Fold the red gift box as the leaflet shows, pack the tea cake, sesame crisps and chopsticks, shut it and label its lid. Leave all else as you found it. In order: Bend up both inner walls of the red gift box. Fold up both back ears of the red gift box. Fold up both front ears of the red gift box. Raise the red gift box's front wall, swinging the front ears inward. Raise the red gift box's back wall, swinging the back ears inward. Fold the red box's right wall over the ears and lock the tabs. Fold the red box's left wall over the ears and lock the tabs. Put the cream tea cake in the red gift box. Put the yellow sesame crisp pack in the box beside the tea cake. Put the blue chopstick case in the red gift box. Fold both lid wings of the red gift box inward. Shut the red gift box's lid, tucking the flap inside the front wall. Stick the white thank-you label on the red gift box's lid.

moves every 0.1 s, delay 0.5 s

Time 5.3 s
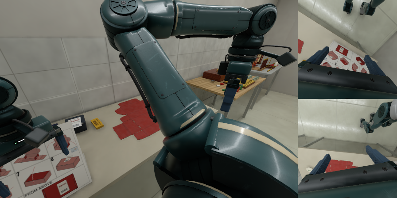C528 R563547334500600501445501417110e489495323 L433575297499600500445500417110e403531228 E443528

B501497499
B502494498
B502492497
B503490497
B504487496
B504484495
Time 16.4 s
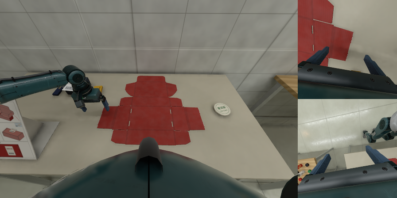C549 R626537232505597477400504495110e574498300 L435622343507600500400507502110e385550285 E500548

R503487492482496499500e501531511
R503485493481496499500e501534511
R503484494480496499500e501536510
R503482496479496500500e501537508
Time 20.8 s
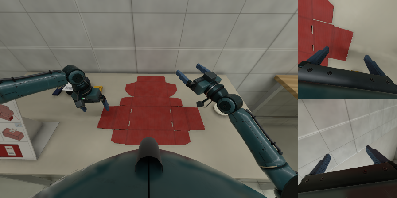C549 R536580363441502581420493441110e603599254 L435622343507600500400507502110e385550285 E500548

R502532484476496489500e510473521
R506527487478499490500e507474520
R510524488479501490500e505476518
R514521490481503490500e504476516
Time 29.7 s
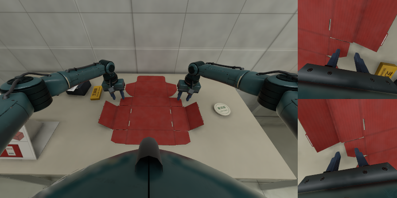C549 R549639369492600499400492502045e586558306 L459637372509600499400509502045e422561307 E500548

R491487500 L506486500
R491481500 L509480499
R488480500 L512479499
R486481500e501489502 L514481499
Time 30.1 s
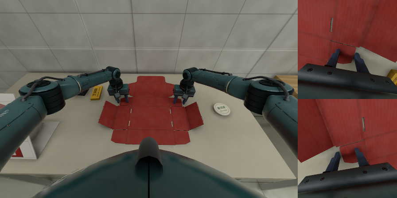C549 R547643369494600500400494502047e582561307 L462641372507600500400507501046e427563308 E500548

R483481500500500504500e501490502 L516482499500501496500
R481483500500500506500e501492502 L518484499499501494500
R479487500500499507500 L520487500499500493500
R479491500500499507500 L521491500500500493500
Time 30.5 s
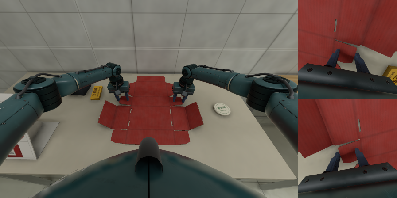C549 R545637369494600500400494502047e583558307 L463635373507600500400507501047e425559309 E500548

R478494500500500508500 L521494500500500492500
R478498500500500509500 L521498500500501492500
R478505500 L522505500499501494500
R477513500499499504500 L523511500499501496500
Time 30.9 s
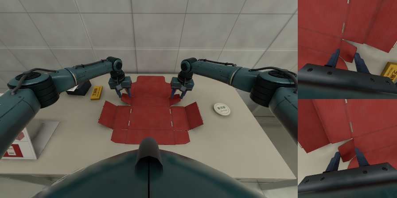C549 R540629370490599500401490502047e584554308 L468627373511599500401511501047e424557310 E500548

R476520500499499505500 L524519500499500495500
R477527500499499506500 L522526500499500494500
R481533500499500508500 L519531500499500493500
R485537500499500509500 L515535500499501491500
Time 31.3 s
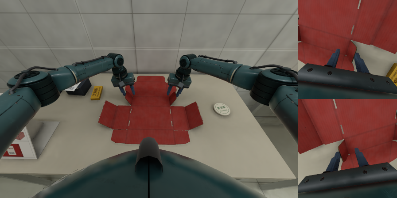C548 R533624371482598501402482503045e583553309 L475623373519598500402519501046e426556311 E500548

R491538501499500510500 L509538500499500490500e502521495
R483513502501500512500 L517514501501500487500
R489510498501500510500 L511510498501500490500
R492515499501500507500 L508515499500500494500
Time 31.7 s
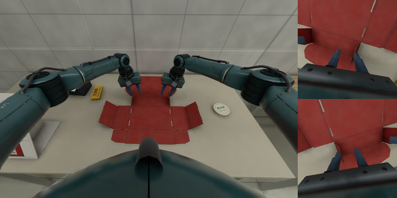C548 R522625372474597501403474502042e577556311 L487623374527596501404527502041e432558312 E500548

R496513501 L504512501500500497500
R499504500500500500500 L501503500500500500500
R504494500500500496500 L496493500500500504500
R510484500499500491500e506481505 L490483500500500509500
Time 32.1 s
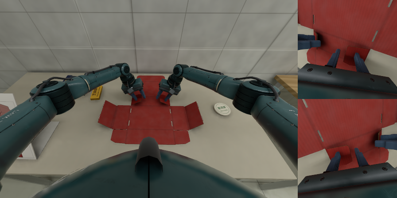C549 R518636370461592500408461502045e576564308 L491634372540592500408540502045e433566309 E500548

R519478500500500488500 L480478501500500512500
R524481499500500487500 L476482500500500513500
R518490499499500491500 L482491500500500509500
L494497500
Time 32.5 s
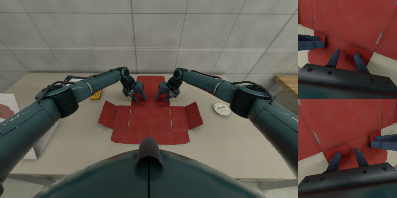C549 R517638369461592501408461502045e576565307 L491636372540592499408540502045e434566308 E500548

hold
hold
hold
hold
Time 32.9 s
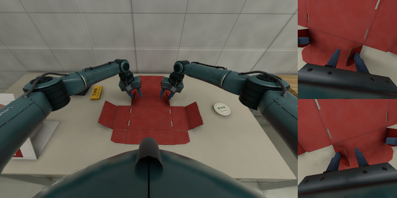C549 R525630370476597500403476502045e579557308 L483629372525597500403525502045e430560310 E500548

hold
R499501500
hold
R500501500
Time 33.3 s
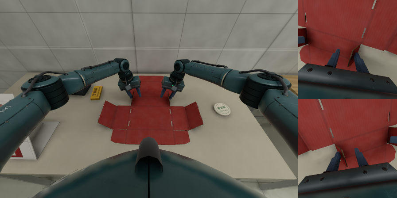C549 R526630369476597500403476502045e579557309 L483629372524597500403524502045e430560310 E500548

hold
hold
R514500497500500495500 L484500497500500505500
R526500491500499490500 L470500491500500510500e481491499
R524500474500500489500 L471501475500500511500e469490495
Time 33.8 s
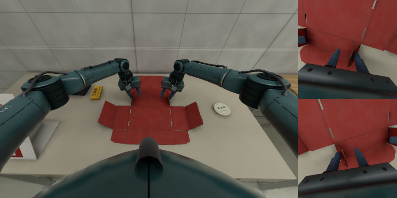C549 R525631369476597500403476502045e578557309 L483629372524597500403524502045e430560310 E500548

R513501458500500492500 L483502457499500508500e462492490
R509503449500500495500 L488503448499500505500e460496486
R510503448500500497500 L488504448e462497484
R514504449 L485505448
R517505450e534495479 L482505449
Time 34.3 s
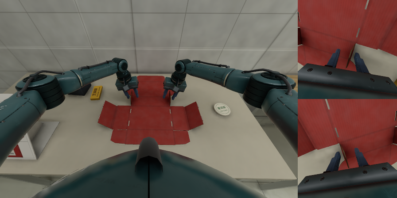C549 R532631367485599500401485502045e585555307 L475629369515599500401515502045e422557308 E500548

R518506450e531497478 L481505450
R517506451e529498477 L482506450
R515509451e525501477 L483509451
R513513454e520504479 L486513454
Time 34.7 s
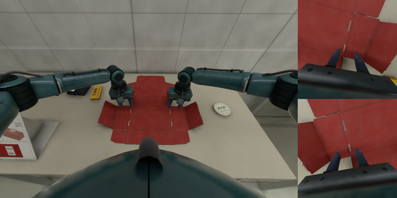C549 R537632346492600501400492502045e599552300 L470630349509600500400509502045e406555302 E500548

R508522469e510510487 L492521468
R502528485e499514497 L498527484
R494521495e492511505 L506521495
R487507499 L512507499
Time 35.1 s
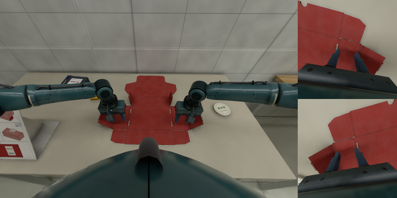C549 R544634325492600500400492502045e612551291 L462633328509600500400509502045e392555292 E500548

R487500500 L512498500
R490494500 L508492500
R490486500 L508485501
R489480500 L510480501
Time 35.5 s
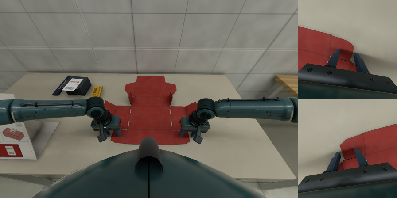C549 R547643314492600500400492502045e614555288 L459642316509600500400509502045e390559288 E500548

R487479501500499503507 L513479500
R485480501 L515480500
R482481501500500505500 L518481500500500496500
R480484501501500507500 L519484500500500494500
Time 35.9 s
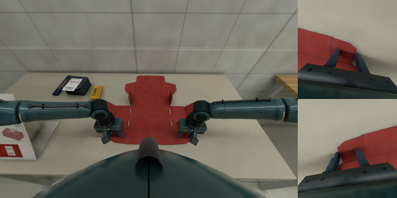C549 R545642313494600499400494502048e612555289 L461640316507600500400507501048e391558289 E500548

R479487501501500508500 L520487500500501492500
R478491501500499509500 L521491500500501492500e503499503
R478494501500499509500 L521494501500501491500e503499503
R478499501500499510500 L521498501499500491500
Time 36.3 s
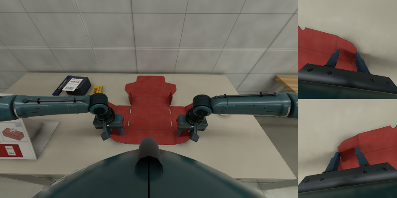C549 R542634314494600499400494502048e612552291 L463632317507600500400507501047e392556291 E500548

R477505501 L522504501499500493500
R476512501e488507510 L522511501
R476520501499500505500 L522518501499501495500
R478527501499500507500 L521525501499501494500
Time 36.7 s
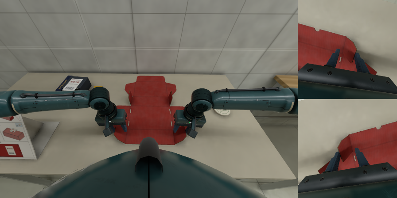C549 R536627314487599500401487502047e612550292 L470625317513599500401513501047e393554293 E500548

R482532501499500508500 L519530501499500492500
R487535501499500509500 L516533501499500491500
R485527503500500512500 L513531501499500489500
R484511502502500513500 L516512500501500487500
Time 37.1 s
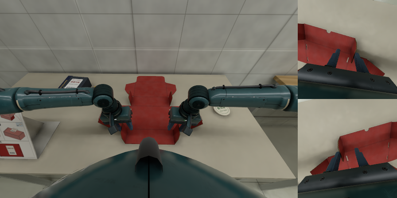C548 R527624315482598501402481502044e607551297 L478623317520598501402520501044e397555297 E500548

R488512500502500510500 L511512499501500490500
R493515501501500506500 L508514501500500494500
R496511501500499503500 L504511501500500497500
R499504500 L501504500
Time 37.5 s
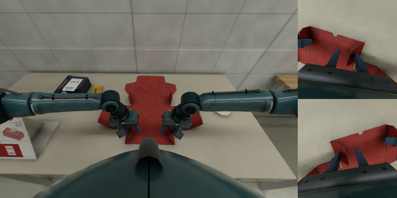C549 R519633313470595499405470503045e605558294 L486631315530595499405530501045e398562294 E500548

R504494499500500496500 L496492500500500504500
R510483499500500491500 L489482500500500509500
R518479500500500488500e501479507 L481478501500500513500e499478508
R524483499500500487500 L475483500500500514500
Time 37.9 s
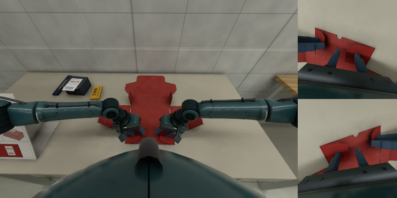C549 R515638314459591501409459502045e606562293 L490637316542591499409542501045e398567293 E500548

R525491499502500487500 L475491500502500512500
R522497499504501489500 L478498499505500511500
R521501499505501490500 L479501499506500510500
R519502498505501491500 L481502499505499509500
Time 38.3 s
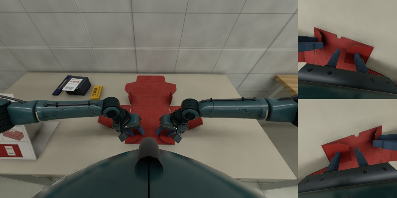C549 R518634314467594501406467501045e606557294 L487632316534594500406534501045e398562294 E500548

R512501499503500494500 L488501500504499506500
hold
hold
R500501500
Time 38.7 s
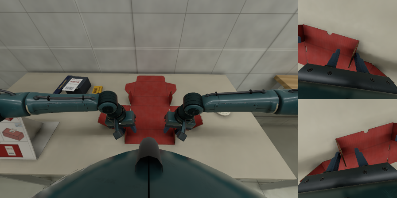C549 R528631313483598505401483502045e608553294 L477629316517598504402517502045e396557295 E500548

R500501503500500499500 L500501500499501500540
R500500515498498497500 L499502501498505502540
R498499530495494494540 L499503502497510504540
R494499540495485494540 L499504503497512505540
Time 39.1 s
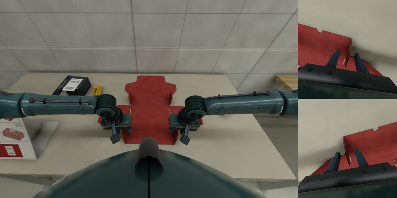C549 R532631313490599508401490501045e608553294 L473629316510599509401510502045e396557294 E500548

R488500542497477496540e470494521 L499504503497512505532
R485501534499471500540e475496516 L499504502497512505500
R482501526501468503532e480501511 L498504502497513505500
R480502521502466505500e483503508 L499503501498519503500e508494507
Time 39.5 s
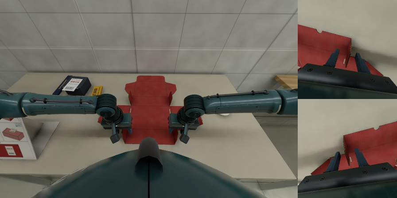C549 R532631317493600506400493499045e604552297 L473630316509599507401508506059e397557296 E500548

R478504517503466505500 L500502501499526501500
R476505515504466505500 L500501500500530500500
R473506513505467506500 L500501500500529500500
R470507511506467506500 L500501500500530499500
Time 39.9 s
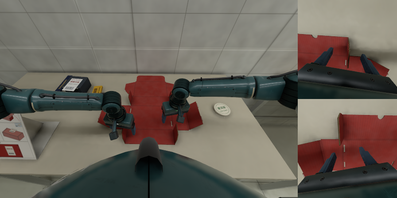C549 R527631333496600500406496465081e594551304 L472631317502600501403502524095e401556299 E500548

R469508509507468506500 L500502500500530499500
R467509509507467506500e478508505 L500502500500530500500
R468510508506469506500e477509504 L500502500500529500500e503494503
R472515506505474505500e477513502 L500502500500530500500
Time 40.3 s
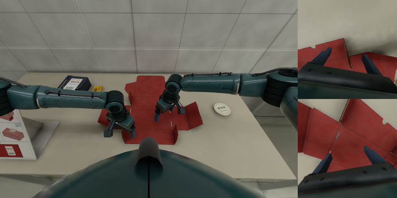C549 R518633340489599500434493425100e586554307 L472632317500600500418500558095e403554300 E500548

R480520504504483504500e481515500 L500502501500530499500
R489520502502491502500 L500501500500530499500
R496516501 L500501501500528500500
R500514499 L500501506500517500500
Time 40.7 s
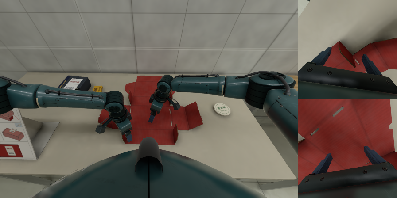C549 R504636344479598501476496403100e576558309 L472632317500600500450500587095e403552301 E500548

R500517499 L501500513500506500500
L501491516
L501483518
L500480522
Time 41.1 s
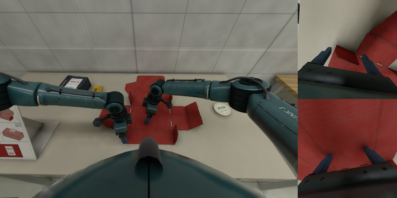C549 R497642346475597501498500400099e571562309 L472633317500600500492500600095e404551302 E500548

L500482526
R500518498 L500486529e505490504
L500489532e507490505
L501494534
